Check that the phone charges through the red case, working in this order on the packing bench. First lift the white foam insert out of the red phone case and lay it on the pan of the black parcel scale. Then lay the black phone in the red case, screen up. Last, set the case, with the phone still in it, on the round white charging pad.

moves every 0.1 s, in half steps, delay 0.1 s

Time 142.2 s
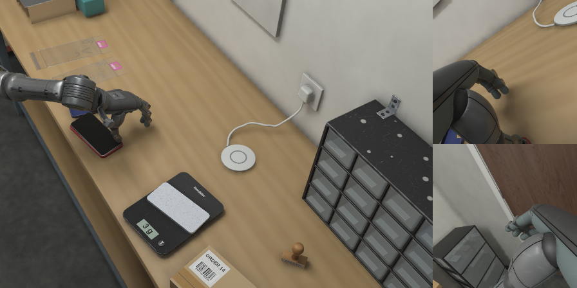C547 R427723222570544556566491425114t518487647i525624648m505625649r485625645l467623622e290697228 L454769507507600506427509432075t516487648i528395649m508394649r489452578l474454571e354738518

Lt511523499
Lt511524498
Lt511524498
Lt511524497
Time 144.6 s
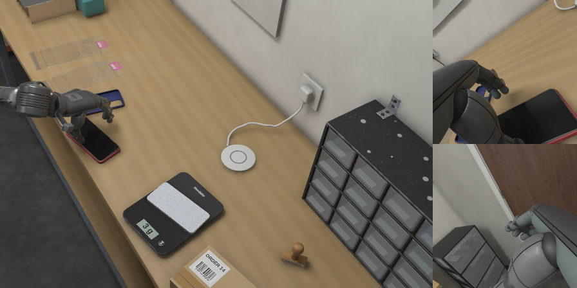C547 R427723222570545556566491425114t518487647i525624648m505625649r485625645l467623622e289697228 L428768506510599513436517425082t518494648i528395649m508394649r489452579l474454571e329742515

hold
hold
hold
L499496503t499501500
L498492501
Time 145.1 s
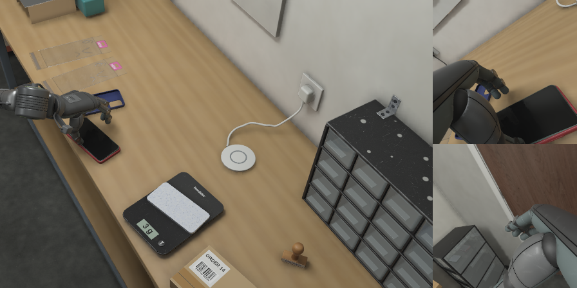C547 R428723222570545556566491425114t518487647i525624648m505625649r485625645l467623622e289697228 L427769506510599514436517425081t519493648i528395649m508394649r489452579l474454571e328742514

L499492492501496502500
L499496481502492506500
L499504472505490507500
L497508473507490506500
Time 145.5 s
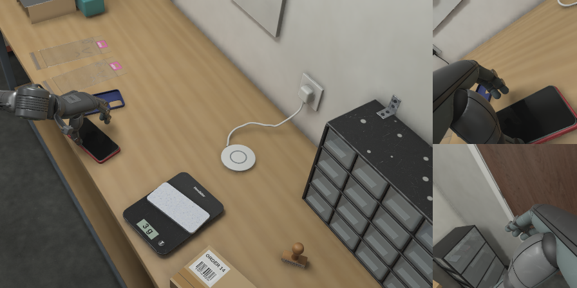C547 R427722222570545556566491425114t518487647i525624648m505625649r485625645l467623622e289697228 L427768505508599514438516423082t518494648i528395649m508394649r489452579l474454571e330744512

L496514480
L495518489
L497518497
L496516502
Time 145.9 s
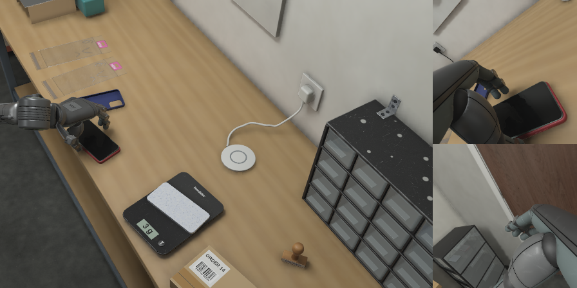C547 R428723222570545556566491425114t518487647i525624648m505625649r485625645l467623622e289697228 L426770501505598517440517422082t518494648i528395649m508394649r489452579l474454571e332749502

hold
L499504503502498499500
R499498503
hold
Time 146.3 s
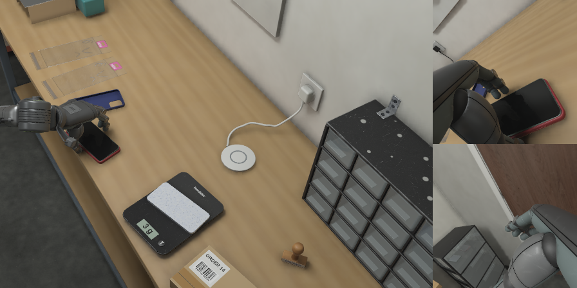C547 R427723222570545556566491425114t518487647i525624648m505625649r485625645l467623622e289697228 L426772501505598518441517421082t518494648i528395649m508394649r489452579l474454571e331750500

L499502503
Lt501497500i500502500m500502500
Lt501494500i500505500m500505500
Li500505500m500505500
Lt500494500i500505500m500505500
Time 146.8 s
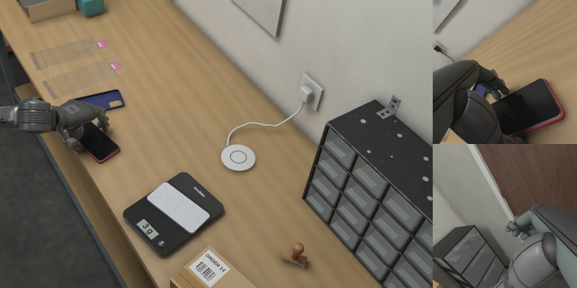C547 R427723222570545556566491425114t518487647i525624648m505625649r485625645l467623622e289697228 L426772501505598518441518421076t518491648i528398649m507397649r489452579l474454571e331750500

Lt500498500i500501500m500501500
Lt500494500i500502500m500502499r500500498l501499499
Lt501493500i500502500m500503499r500500496l501499497
Lt500492500i500503500m500504500
Li500504500m500504500r500500496l500500497
Lr500500497l500500497
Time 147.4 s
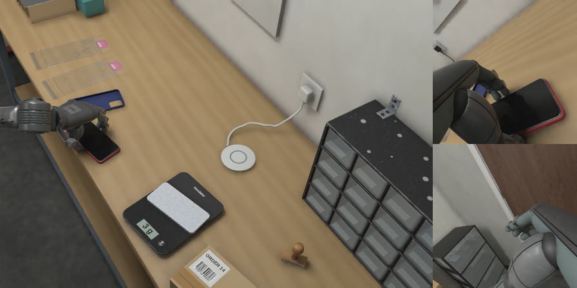C547 R428723222570545556566491425114t518487647i525624648m505625649r485625645l467623622e289697228 L426772501505598518441518421072t518489648i528400649m507398649r489452575l475453568e331751500

Lr500500497
Lr499499497l500499498
Lt501492500l500499498
Lr500499498l500499498
Lr500498499
Lt501493500
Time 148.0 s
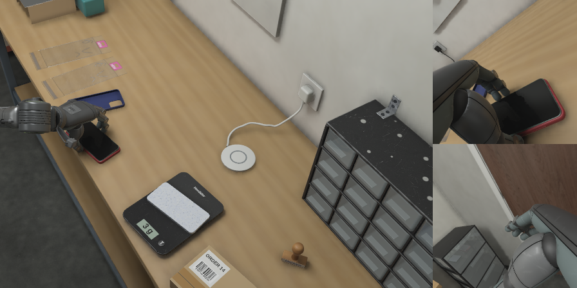C547 R427723222570545556566491425114t518487647i525624648m505625649r485625645l467623622e289697228 L426772501505598518441518421072t518489648i528401649m507399649r488450569l474452563e331751500

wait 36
L499504503
L499506503
L499508503498500501500i499503500
hold
L499510503498500501500m500504500
L499510503498500501500t502493500i500504500
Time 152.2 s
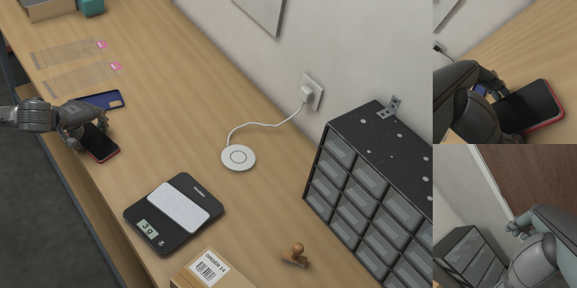C547 R427723222570545556566491425114t518487647i525624648m505625649r485625645l467623622e289697228 L426772501505598518441517421072t517489648i528400649m507399649r488450570l474452563e331750500

hold
L500512504496500502500
hold
hold
hold
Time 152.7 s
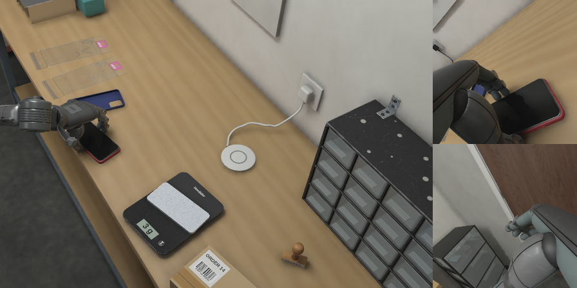C547 R427723222570544556566491425114t518487647i525624648m505625649r485625645l467623622e289697228 L426772501504599516441516421071t517488648i528400649m507399649r488450570l474452563e331750501

L499510503501500502500
hold
hold
L497510503500500500500
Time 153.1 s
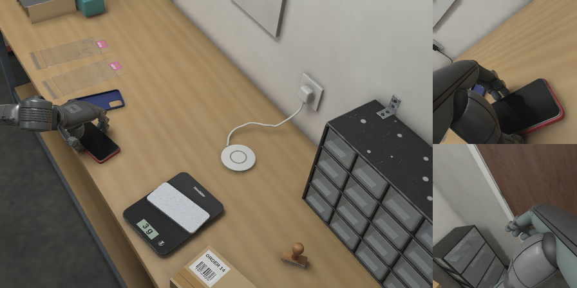C547 R427723222570544556566491425114t518487647i525624648m505625649r485625645l467623622e289697228 L426772501504599516440515421072t517489648i528400649m507399649r488450570l474452563e332750502

hold
L497510503498500501500
hold
L499512503496500502500
hold
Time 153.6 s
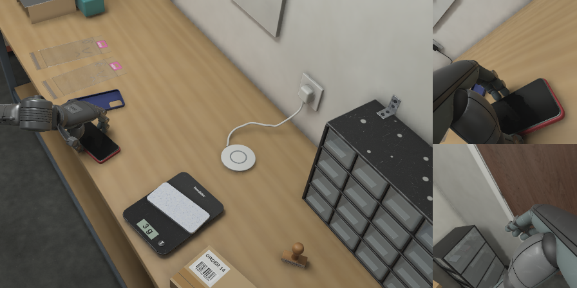C547 R427723222570544556566491425114t518487647i525624648m505625649r485625645l467623622e289697228 L426772501504599516440515421072t518489648i528400649m507399649r488450570l474452563e332750502

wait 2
L499512503t503493500
hold
L499514503497500503500
hold
Lm500504500
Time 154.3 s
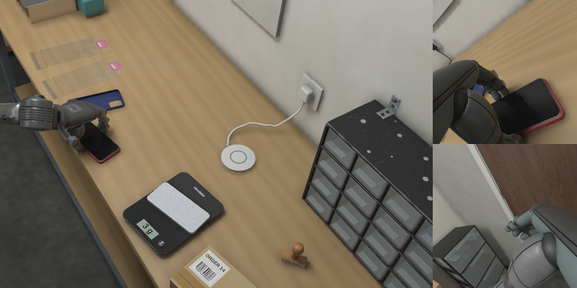C547 R427723222570544556566491425114t518487647i525624648m505625649r485625645l467623622e289697228 L426772501504599515440514421072t517489648i528400649m507398649r488450570l474452563e332749503

hold
L497514503
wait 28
L497514503496500500500
L497514503495500498500
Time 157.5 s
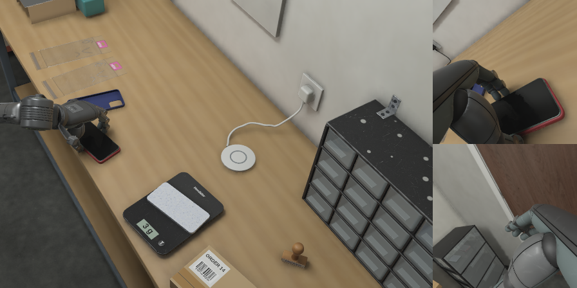C547 R427723222570544556566491425114t518487647i525624648m505625649r485625645l467623622e289697228 L426772501503599515440514421072t518489648i528400649m507398649r488450570l474452563e332749503

L496516506492500497500
L496516506492500497500t503492500
Lt503491500i500505500r500500498l500499499
L497516503r500499498l500499498
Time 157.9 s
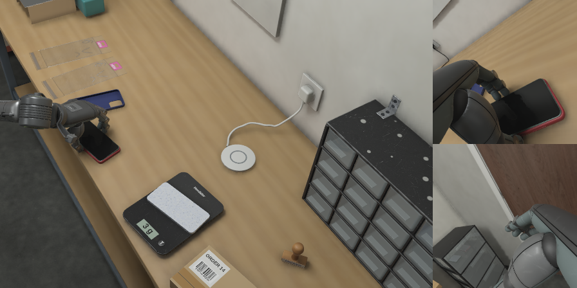C547 R427723222570544556566491425114t518487647i525624648m505625649r485625645l467623622e289697228 L426772501505599512440513421072t518489648i528400649m507398649r488450570l474452563e331748505

Li500504500r500499498
hold
Lr499500499
hold
Lt500491500m500505500
Lr500499499
hold
Lt501491500
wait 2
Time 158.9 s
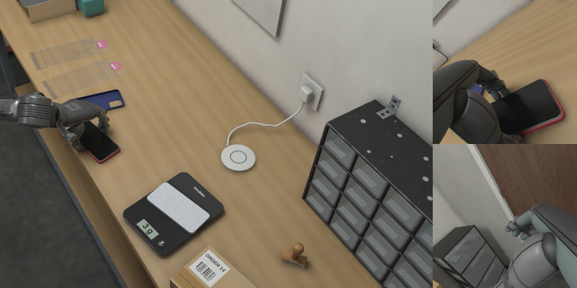C547 R427723222570544556566491425114t518487647i525624648m505625649r485625645l467623622e289697228 L426772501506599512440513421072t517489648i528401649m507399648r488449567l474451561e330748506

hold
L497512503
L497508503
L497504503
L496502502500500500500t501493500i500503500m500503500
L496502502t500498500i500501500m500501500
Lt499500500i500499500m500499500
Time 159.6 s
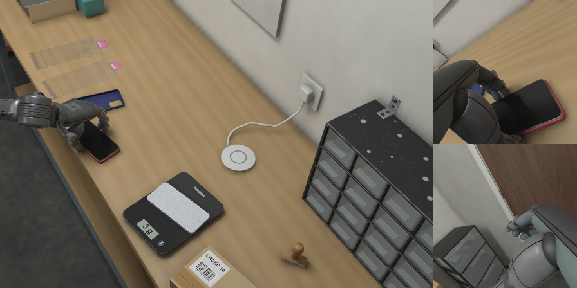C547 R428723222570545556566491425114t518487647i525624648m505625649r485625645l467623622e289697228 L426772501506599512440513421072t518489648i528401649m507399648r488449567l474451561e331748506

Lt500501500
Lt500501500i500499500m500499500
Lt500501500i500499500m500499500
Lt500503500i500496500m500497500
Lt500504500i500495500m500496500
Li500497500m500496500
Lt500504500m500499500
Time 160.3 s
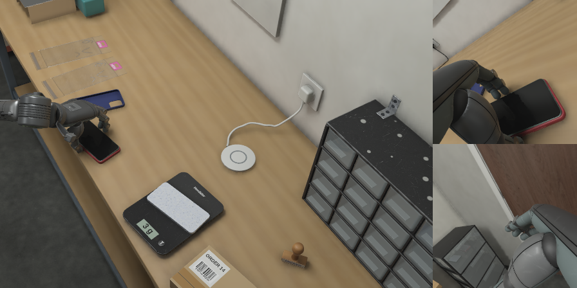C547 R428723222570545556566491425114t518487647i525624648m505625649r485625645l467623622e289697228 L426772501506599512440513421079t517492648i528396649m508395648r488449567l474451561e330748505

L497498503m500502500
L490488507500502500500t500504500
L479476511500506500500t500502500
L459474522497510499500t500499500r500503503l500501502
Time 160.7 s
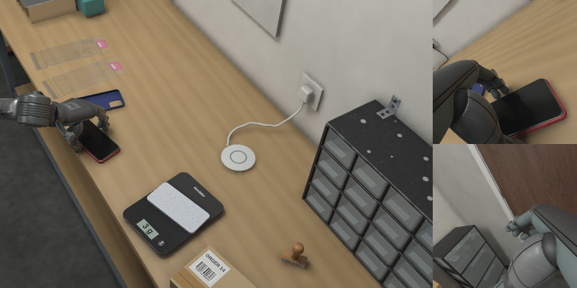C547 R428723222570545556566491425114t518487647i525624648m505625649r485625645l467623622e289697228 L425771502506599512440513421083t517496648i528395649m508395648r488449567l474451561e330747506

L443480530497514497500m500500501r500501503l501502506
L440490532497514497500r500502508l501501504
L448500526497514497500r500500505
L464506517497510499500r500500503l501502504
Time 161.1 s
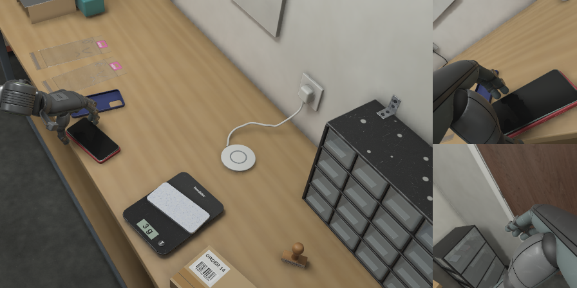C547 R427722222570544556566491425114t518487647i525624648m505625649r485625645l467623622e289697228 L417768506508599510434513426082t518495648i528395649m508395649r488451573l474452566e321740518

L477512512r500500502
L488512507r500500502
L493510505r500500502l500500502
L496506502r500500502
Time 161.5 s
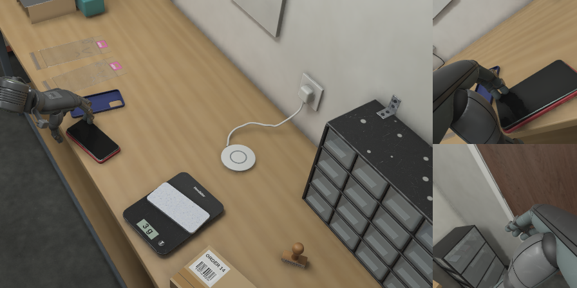C547 R428723222570545556566491425114t518487647i525624648m505625649r485625645l467623622e289697228 L413770508509599509432512428082t518495648i528395649m508395649r488451576l475454569e314735522

L496506502l500499501
Lr500501501
L499506503r500501501
hold
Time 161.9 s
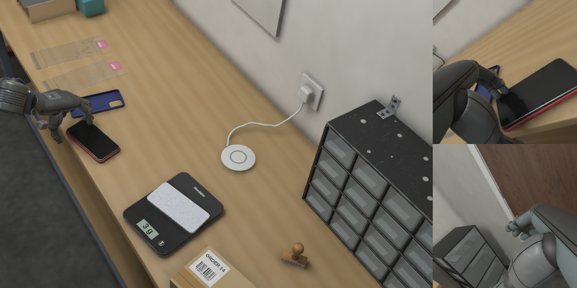C547 R428723222570545556566491425114t518487647i525624648m505625649r485625645l467623622e289697228 L413771508509599509432513428083t518495648i528395649m508395649r488452578l474454571e313735522

hold
hold
Lm500499500
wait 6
L506488504m500499501
L519474509
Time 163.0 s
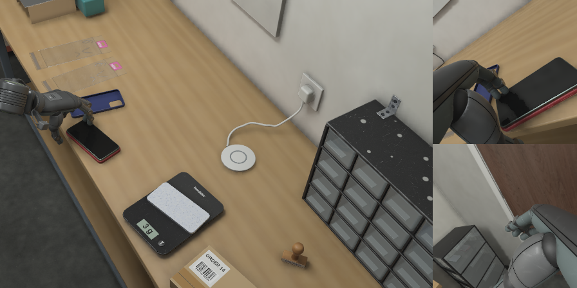C547 R428723222570545556566491425114t518487647i525624648m505625649r485625645l467623622e289697228 L413771508509599509432512428082t518495648i528395649m508395649r488452578l474453571e313736521

L548466517498502501500
L574470527m500501499
L589482532
L587492531498502501500
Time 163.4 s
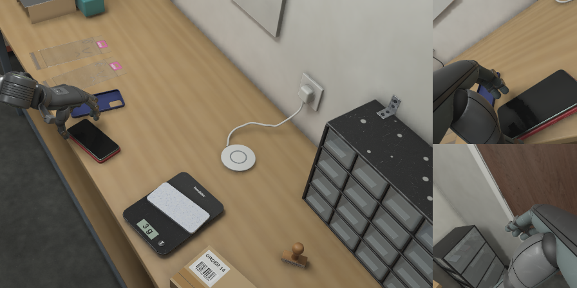C547 R427723222570545556566491425114t518487647i525624648m505625649r485625645l467623622e289697228 L420767510508599508431512428083t518495648i528395649m508394649r488452578l474453571e322732527

L571500524
L552504519
L531508513
L519512509
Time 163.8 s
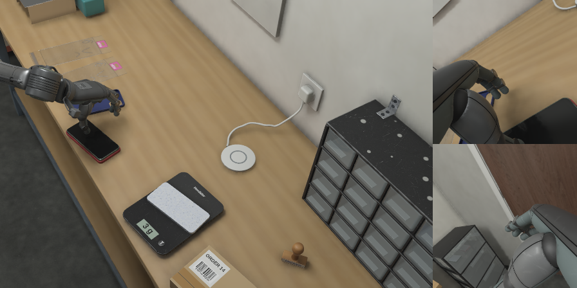C547 R428723222570545556566491425114t518487647i525624648m505625649r485625645l467623622e289697228 L433766514507599507431510429082t518495648i528395649m508395649r488452578l474453571e334729531

L509512505
L503514503
L501514502500500500500
L498520501t501499500
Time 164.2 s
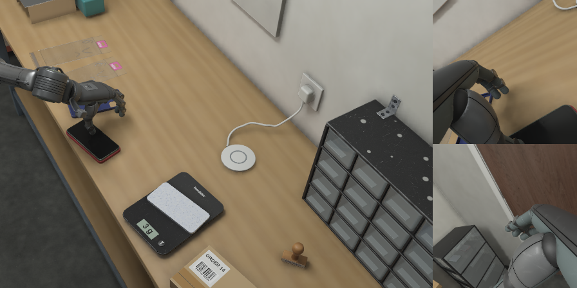C547 R427723222570545556566491425114t518487647i525624648m505625649r485625645l467623622e289697228 L436768515508599507431511429083t517495648i528395649m508395649r488452578l474453571e335730530

L497526503
L497534503
L496540506503498497500t503500501
L495540504505498496500
